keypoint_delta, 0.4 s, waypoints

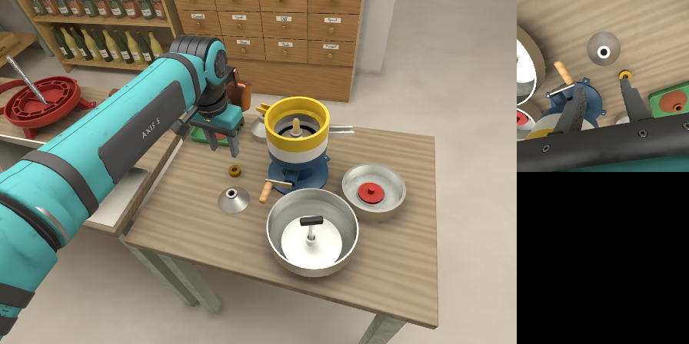R -143 523 499, 0 100 0, -89 0 46, 46. Camera 721, -9 78 62, 99 12 0

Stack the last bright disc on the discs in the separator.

R486621488501499500501499500
